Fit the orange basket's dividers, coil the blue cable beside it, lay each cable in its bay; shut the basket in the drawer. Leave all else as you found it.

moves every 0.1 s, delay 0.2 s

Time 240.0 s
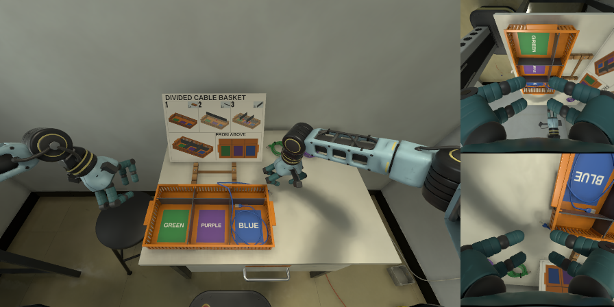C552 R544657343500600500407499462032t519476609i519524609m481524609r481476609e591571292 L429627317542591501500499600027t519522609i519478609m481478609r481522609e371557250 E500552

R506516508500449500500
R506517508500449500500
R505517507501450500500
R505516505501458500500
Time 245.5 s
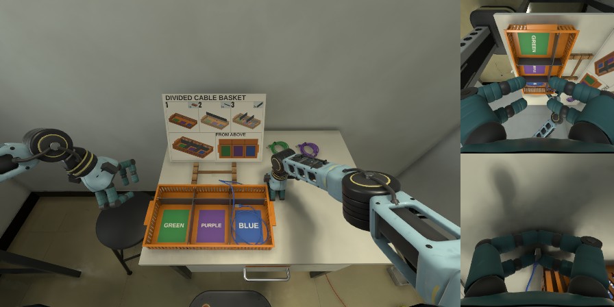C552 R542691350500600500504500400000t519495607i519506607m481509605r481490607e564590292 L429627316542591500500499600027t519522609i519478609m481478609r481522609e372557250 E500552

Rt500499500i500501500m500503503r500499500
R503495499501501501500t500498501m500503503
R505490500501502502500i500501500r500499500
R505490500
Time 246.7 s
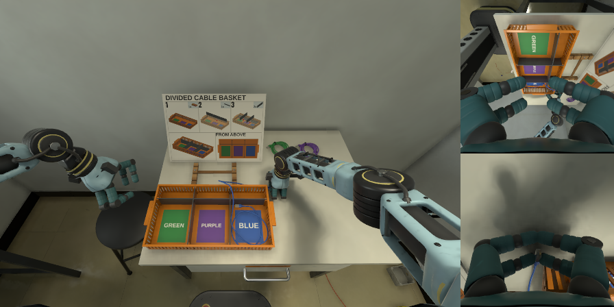C552 R543688350498600502502502400000t519494607i519507607m481511607r481490607e570588292 L429627316542591500500499600027t519522609i519478609m481478609r481522609e372557250 E500552

Rt500501499i500499499m500499499r500501499
Rt500504497i500494496m500494496r500506496
Rt500506496i500491493m500490494r500509494
Ri500493494m500492495r500507495
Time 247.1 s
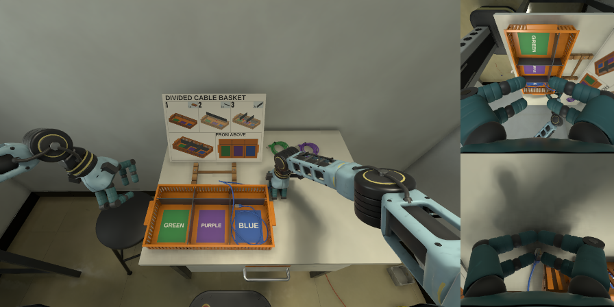C552 R543688350498600502502502400000t519494607i519507607m481511607r481489607e570588292 L429627316542591500500499600027t519522609i519478609m481478609r481522609e372557250 E500552

Rt500501500i500498499m500498499r500502499
Rt500498502i500503502m500503502r500498502
Rr500498501
hold
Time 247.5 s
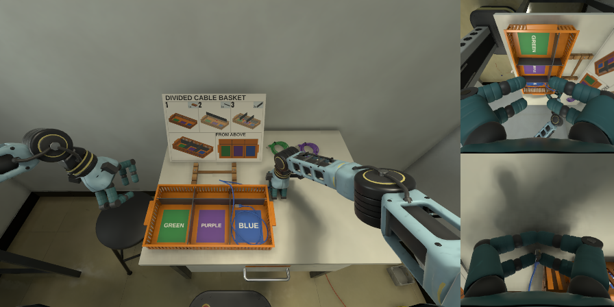C552 R543688350498600502502502400000t519494607i519507607m481510607r481490607e570588292 L429627316542591500500499600027t519522609i519478609m481478609r481522609e372557250 E500552

Rt500501499i500498499m500498499r500502499
Rt500504496i500494495m500494496r500506496
R501498499t500505496i500492494m500493495r500507495
R502495500503501501500i500494495r500506496
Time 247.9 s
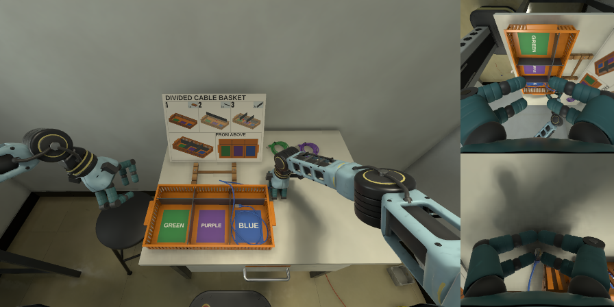C552 R543688350498600502502502400000t519494607i519507607m481511607r481490607e570588292 L429627316542591500500499600027t519522609i519478609m481478609r481522609e372557250 E500552

R504490500505502502500t500500501i500499500m500500499r500501500
R505485500507503503500t500498502i500502502m500502502r500498502
R507482499508503504500t500498501r500498501
R507481499509504504500m500501501
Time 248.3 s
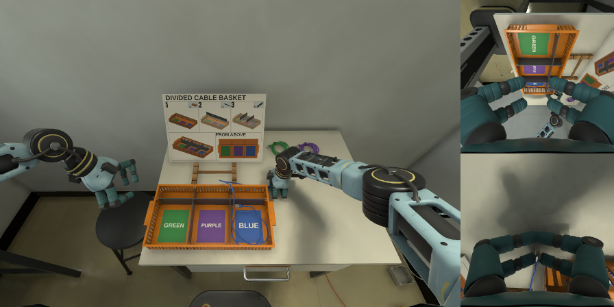C552 R544685351497600508499508400000t519493608i519507607m481511607r481489608e576586292 L429627316543591500500499600027t519522609i519478609m481478609r481522609e372557250 E500552

R507480498508505504500t500501499i500498499m500498499r500502499
R506480498508506504500t500504497i500494496m500495496r500506496
R506480498508506504500t500506496i500493494m500493495r500507495
R506481498507506504500t500505497i500494495m500495496r500505496
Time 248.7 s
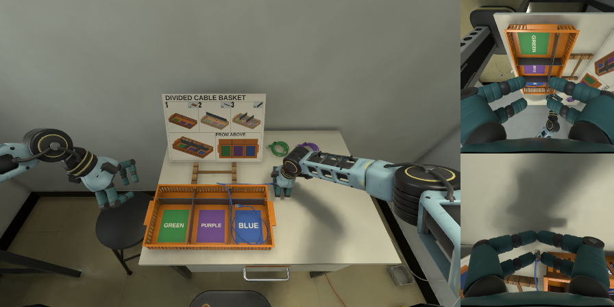C552 R546679351493598518494517402000t519493607i519507607m481511607r481490607e587581290 L429627316542591500500499600027t519522609i519478609m481478609r481522609e372557250 E500552

R506482498507506503500t500501500i500499500m500501500r500499500
R505484498506505503500t500499501i500502501m500503501r500497501
R504488498504504502500t500498501i500502501m500502502r500498501
Rm500501501
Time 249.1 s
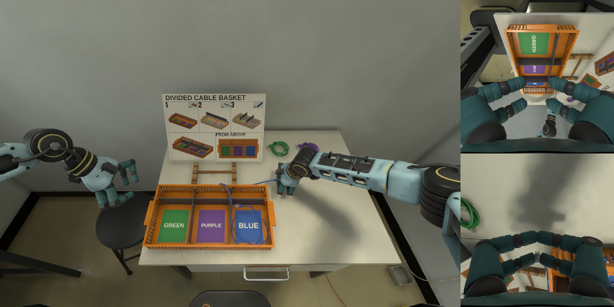C552 R548671351491596528485526405000t519494608i519507607m481511607r481489607e595577287 L429627317542591500500499600027t519522609i519478609m481478609r481522609e372557251 E500552

R501498499501501500500t500499500
Rt500503498i500496497m500496498r500504498
Rt500502501i500498501m500497501r500503501
Rm500497502r500503502
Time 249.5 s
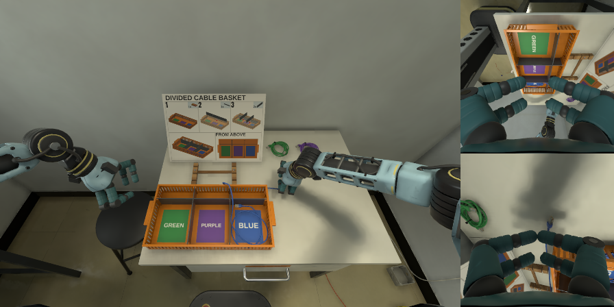C552 R549671351491595529483528405000t519493608i519508607m481511607r481489607e596577286 L429627317542591500500499600027t519522609i519478609m481478609r481522609e372557251 E500552

Ri500499502m500497502r500503502
Rm500496501r500504501
Rt500500499i500500499m500497500r500502500
Rt500501499i500498498m500498499r500502499
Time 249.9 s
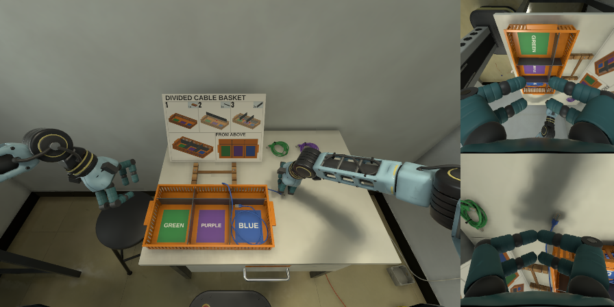C552 R549671351491595529484528405000t519493609i519507609m481507609r481493609e596577286 L429627317542591500500499600027t519522609i519478609m481478609r481522609e372557251 E500552

Rt500502498m500499498
Rt500502499
Ri500498499
R500502498498500500500t500500499i500499499m500500499r500500499
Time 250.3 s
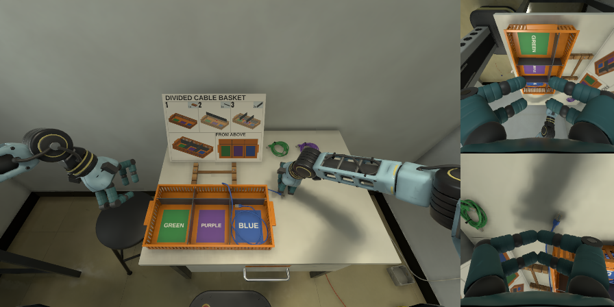C552 R549671351491595529484528405000t519494609i519507609m481507609r481494609e596577286 L429627317542591500500499600027t519522609i519478609m481478609r481522609e372557250 E500552

R500506497494500498500t500493500i500506500m500506500r500494500
R500513495489500496500t500486501i500513501m500512501r500487501
R500518494485500494500t500485501i500515501m500514501r500485501
R498521492483499494500r500489500
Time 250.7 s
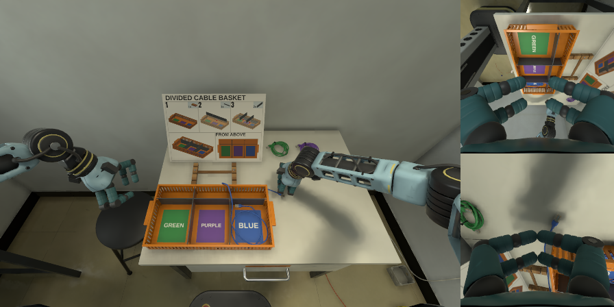C552 R549673350493597523484522404007t519488609i519511609m481512609r481489609e593578288 L429627317542591501500499600027t519522609i519478609m481478609r481522609e371557251 E500552

R497522493484499495500t500496500
R496523494488499496500i500502500
R495523495492500498500
R495522497496500499500
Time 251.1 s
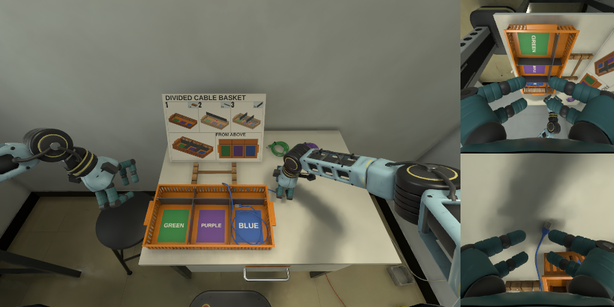C552 R548681347499600504486504401028t519478610i519522610m481522609r481478609e582583291 L429627316542591500500499600027t519522609i519478609m481478609r481522609e372557250 E500552

R495521498
R496517498
R497511499
R499506499
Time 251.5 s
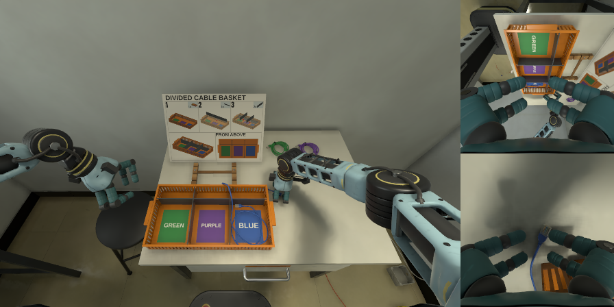C552 R546689347500600500486500401028t519478610i519522610m481522609r481478609e573588291 L429627316542591501500499600027t519522609i519478609m481478609r481522609e372557250 E500552

hold
hold
hold
R501501499t500504500i500496500m500496500r500503500
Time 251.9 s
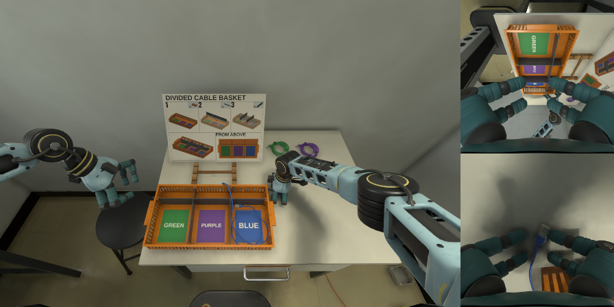C552 R546691347500600500486500401028t519478609i519522609m481522609r481478609e571589291 L429627317542591501500499600027t519522609i519478609m481478609r481522609e372557251 E500552

Rt500505500i500495500m500495500r500505500
R501502499t500505500i500495500m500495500
Rt500505500i500495500m500495500r500505500
Rt500505500i500495500m500495500r500505500
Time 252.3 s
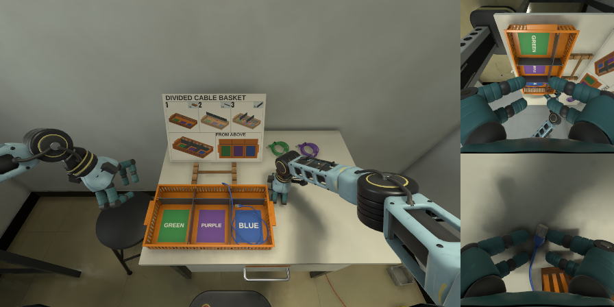C552 R546691347500600500486500401018t519483609i519517609m481517609r481482609e571589291 L429627317542591501500499600027t519522609i519478609m481478609r481522609e372557251 E500552

Rt500505500i500495500m500495500r500505500
Rt500505500i500495500m500496500r500505500
Rt500499500i500501500m500496500r500504500
Rm500496500r500505500
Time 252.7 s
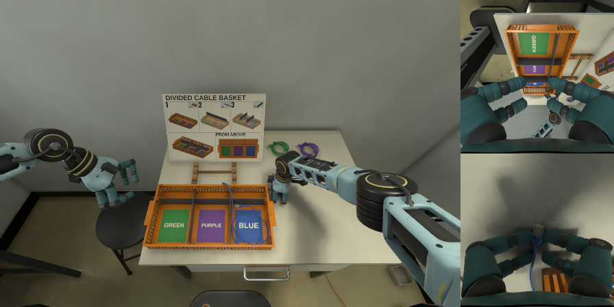C552 R546691347500600500486500401010t519488609i519514609m481512609r481487609e571589291 L429627317542591501500499600027t519522609i519478609m481478609r481522609e372557251 E500552

Rm500496500r500505500
Rm500496501
Rm500496501r500504501
Rm500496501r500505501
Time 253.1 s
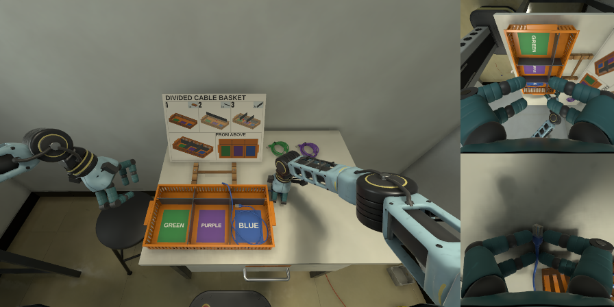C552 R546691347500600500486500401012t519486608i519515608m481509609r481491609e571589291 L429627317542591501500499600027t519522609i519478609m481478609r481522609e372557251 E500552

Rm500499500r500501500
Rt500503498i500495497m500495496r500505496
Rt500506496i500491494m500491492r500509492
Rt500508495i500488493m500488491r500512491
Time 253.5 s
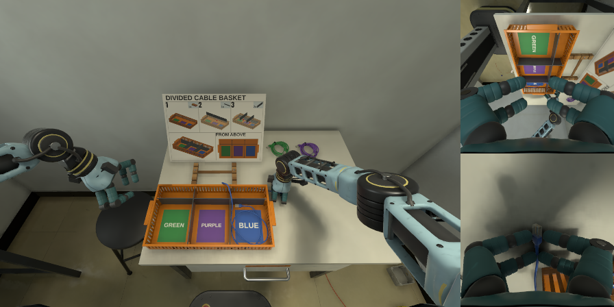C552 R546691347500600500486500401012t519486608i519515608m481508609r481492609e571589292 L429627317542591501500499600027t519522609i519478609m481478609r481522609e372557251 E500552

hold
hold
Ri500494497
Rt500505497m500489492r500511492
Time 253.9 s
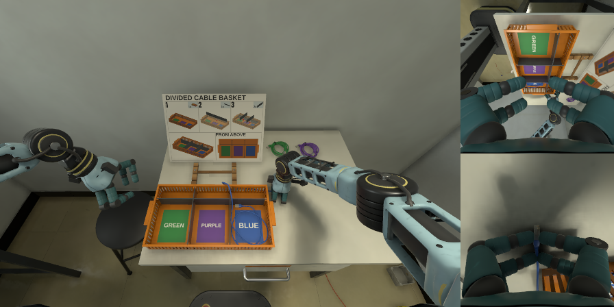C552 R546691347500600500486500401003t519490607i519509605m481506608r481493608e571590291 L429627317542591501500499600027t519522609i519478609m481478609r481522609e372557251 E500552

R502495499
R504488501500500501500
R504478501500500503500t500504498i500496498m500491494r500510494e518485505
R502471501500501504500t500502500i500499501m500494497r500506497
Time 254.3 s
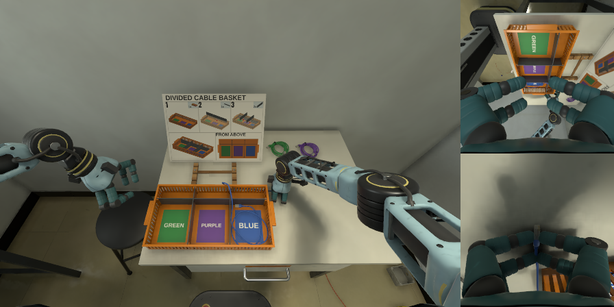C552 R546690347500600500486500401003t519490607i519509605m481506608r481493608e573589291 L429627316542591500500499600027t519522609i519478609m481478609r481522609e372557250 E500552

R500466499501502506500i500498500r500507496
R498464499501504508500t500503498i500497499m500492495r500508494
R496464499502507508500t500505497i500495497m500491494r500510493
R494465498503510507500t500506496i500493496m500490492r500511492
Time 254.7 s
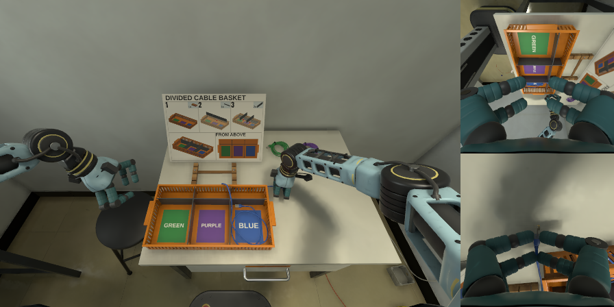C552 R546679348494600502484501401004t519489608i519510607m481506609r481493610e583582292 L429627316543591500500499600027t519522609i519478609m481478609r481522609e372557250 E500552

R489470494505516503500i500492495m500489491r500512491
R484478488506524498500t500506496m500488491r500513490
R480485483506530493500i500492495m500488491
R479490481506532491500
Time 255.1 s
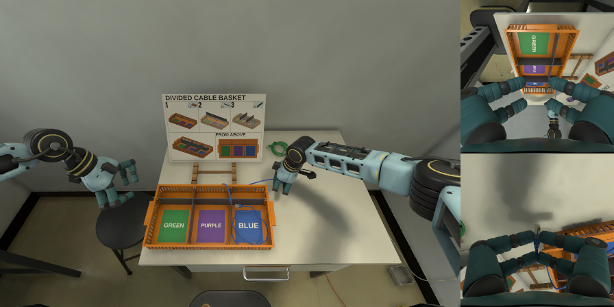C552 R542668346491599509466506406002t519490608i519509606m481506609r481493609e591576290 L429627316542591500500499600027t519522609i519478609m481478609r481522609e371557250 E500552

R479492480506532489500
R480494480505533488500e478502511
R480495480504533488500
R481495480502533488500
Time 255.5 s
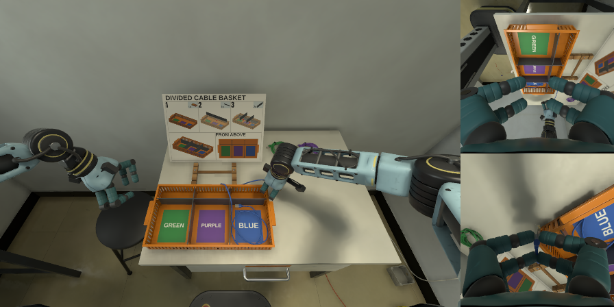C552 R534665339512598517430520431002t519490608i519509606m481506609r481493609e587576292 L429627317542591500500499600027t519522609i519478609m481478609r481522609e372557251 E500552

R481496479501533487500
R481496479500533487500
R480496479498532487500
R481496479497532488500
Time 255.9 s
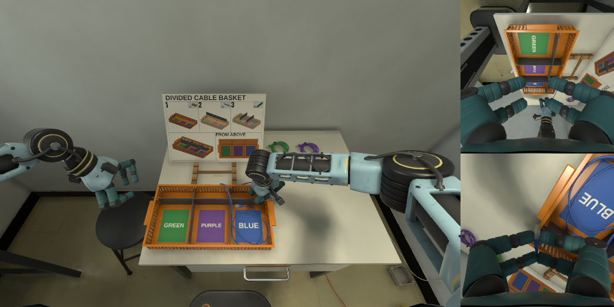C552 R529663333530595511414532460002t519490608i519509606m481506609r481493609e575579296 L429627317542591500500499600027t519522609i519478609m481478609r481522609e372557251 E500552

R481497479496532488500
R481497479495533489500
R483498481495529491500
R487498484496523493500
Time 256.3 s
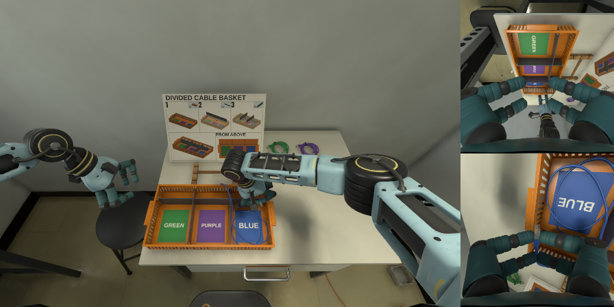C552 R521662324545588488411545498002t519490608i519509606m481505609r481493609e560584296 L429627316542591500500499600027t519522609i519478609m481478609r481522609e372557251 E500552

R492499490497514495500
hold
R500499497t500504498i500496498m500492495r500509494
Rt500502499i500498500m500494497r500507496
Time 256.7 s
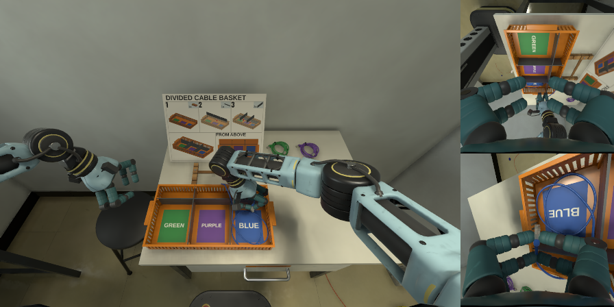C552 R518662321547585477415551511002t519490608i519509606m481506609r481493609e552586295 L429627316542591500500499600027t519522609i519478609m481478609r481522609e372557251 E500552

Rm500494496
Rt500503498i500497499r500507495
hold
hold
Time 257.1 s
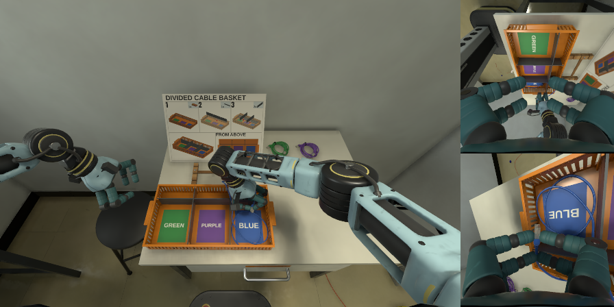C552 R518662321547585477414551511004t519490609i519510608m481506610r481493610e553586295 L429627317542591500500499600027t519522609i519478609m481478609r481522609e372557251 E500552

hold
hold
R502500500
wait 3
R505503494499499507500e517498502
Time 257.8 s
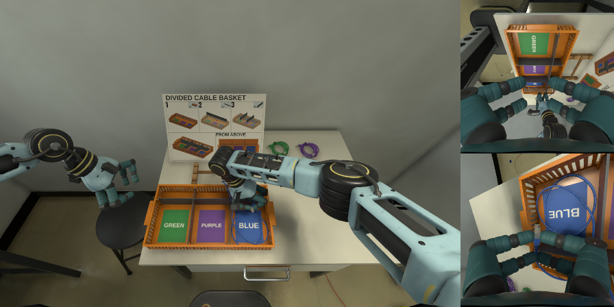C552 R519662321547585477414551511004t519490609i519510608m481506610r481493610e553586295 L429627316542591500500499600027t519522609i519478609m481478609r481522609e372557251 E500552

R510505488496497514500
R515508481493495522500i500496498m500493495r500508494
R517511476491494528500t500504497i500495497m500492494r500509493
R516513473490494530500t500505497i500494496m500491493r500510492
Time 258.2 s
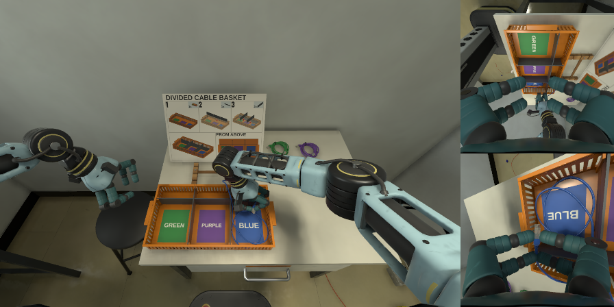C552 R520663319539589476410542508004t519490609i519510608m481506610r481493610e563585295 L429627316543590500500499600027t519522609i519478609m481478609r481522609e372557250 E500552

R513512471490494530500t500506496i500493495m500489492r500511491
R509511470492496527500i500492494m500488491r500512490
R505509470494500522500t500507495i500491494m500487490r500513489
R499506476498512513500
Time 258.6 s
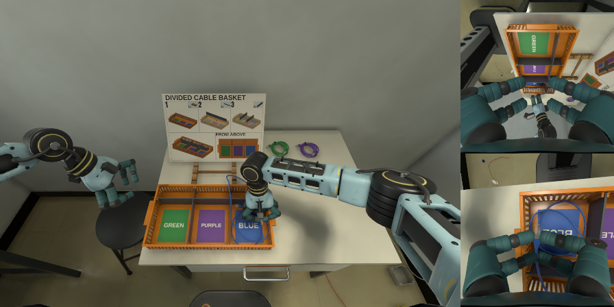C552 R524667309508594467400508498003t519491608i519510607m481506609r481493610e582588288 L429627317542591501500499600027t519522609i519478609m481478609r481522609e371557250 E500552

R494503484502524505500
R491501491503531500500t500505496i500492496m500489492r500512491
R490500494504534497500t500505497i500493497m500490493r500511492
R490499496503535496500t500505496i500492495m500489491r500512490e508501492
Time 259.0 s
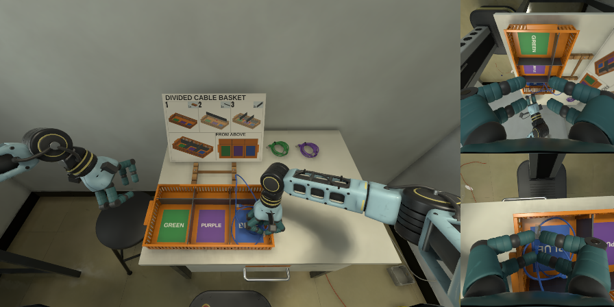C552 R522670302488594468402494520002t519491608i519509607m481505609r481493610e590590282 L429627317542591500500499600027t519522609i519478609m481478609r481522609e372557251 E500552

R489499496503535496500t500506495i500491494m500488490r500513489
R489500497503535496500t500507495r500514489
R489500497502535495500
R489499497501534494500
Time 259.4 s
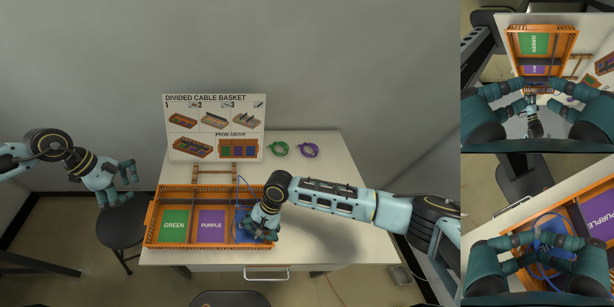C552 R518670301481596479419497559002t519491608i519509607m481505610r481493610e592592279 L429627317542591500500499600027t519522609i519478609m481478609r481522609e372557251 E500552

R489499497501534494500
R489499497500534494500
R490500497500535494500
R489499498499535494500
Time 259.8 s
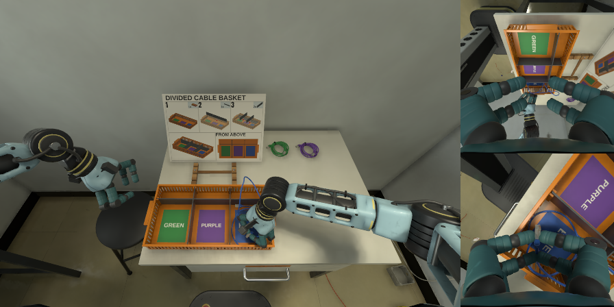C552 R514670301482597487446501584002t519491608i519509607m481505610r481494610e591595277 L429627317542591500500499600027t519522609i519478609m481478609r481522609e372557251 E500552

R489499498498535494500
R489499498497534494500e487509500
R489499498496534495500e486508501
R489499498495534495500
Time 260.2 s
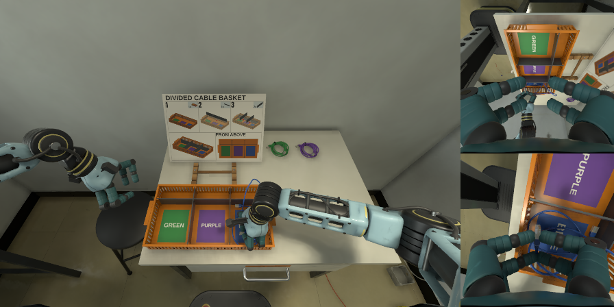C552 R510670300486599492492507599002t519491608i519509607m481505610r481494610e587598276 L429627317542591500500499600027t519522609i519478609m481478609r481522609e372557251 E500552

R489499498494535496500
R489499498494535496500
R489500498493534497500
R488499498493534498500
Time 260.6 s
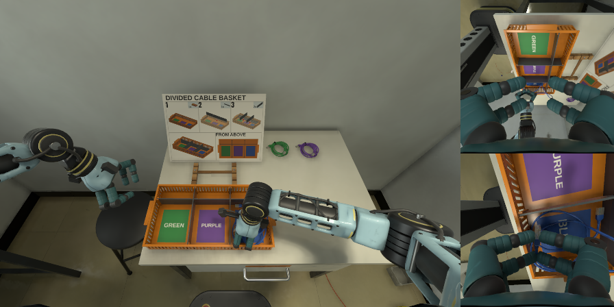C552 R506670300488599491530512595002t519491608i519509607m481505610r481494610e582602275 L429627317542591500500499600027t519522609i519478609m481478609r481522609e372557251 E500552

R488499498492534499500
R488499499492534499500
R489499499492533500500
R490499499494528501500e494506495
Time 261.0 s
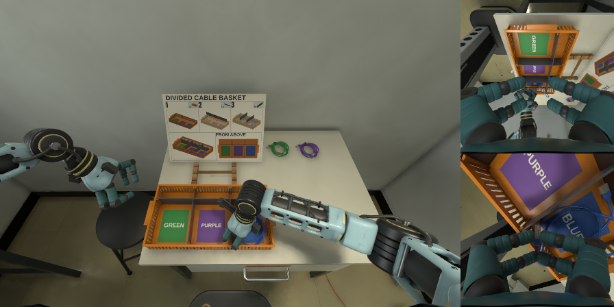C552 R501669300485598487570520568002t519491608i519509607m481505610r481494610e577605273 L429627317542591500500499600027t519522609i519478609m481478609r481522609e372557251 E500552

R493499499495521501500
R496500499497512501500
Rt500506496i500492495m500489491r500512491
R500499499t500503498i500496498m500492495r500508494
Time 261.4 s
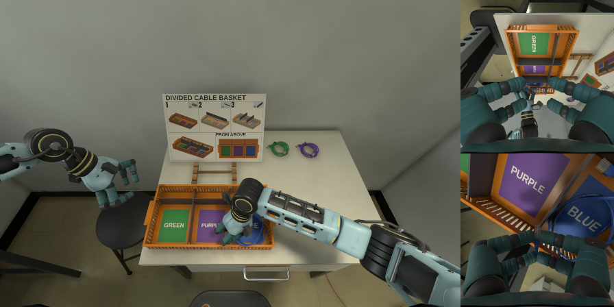C552 R498669299481597484586524544002t519491608i519509607m481505610r481494610e576607271 L429627317542591500500499600027t519522609i519478609m481478609r481522609e372557251 E500552

Ri500497498m500493495
Rt500503498r500507494
Ri500496498
hold
